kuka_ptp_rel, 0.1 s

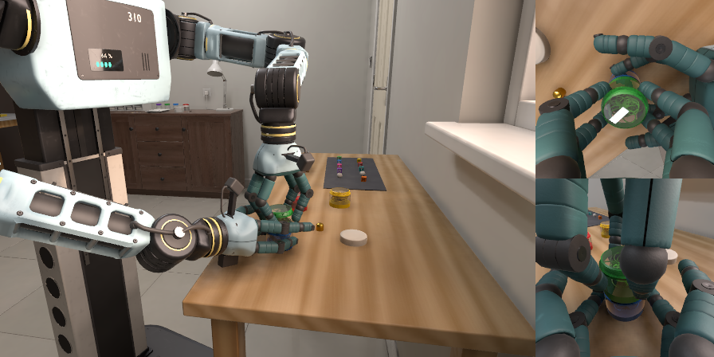R joints 43 40 -88 87 9 23 129, 460 18 818, 30 93 -19, 95 -31 0, 112, tips 19 -66 131, 19 66 131, -19 31 137, -19 -30 137. L joints 80 18 -99 87 -99 77 -50, 461 20 841, 0 0 -100, -51 -86 0, 30, tips 19 23 130, 19 -23 130, -19 -23 130, -19 23 130. Torso joints 695. Base. Camera 736 -501 1077, -48 84 -27, 87 49 -2

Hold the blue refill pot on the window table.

L: PTP_REL {A1 0.30, A2 0.03, A3 -0.39, A4 0.05, A5 0.38, A6 -0.28, A7 -11.78}
L: GRIP(15.2)
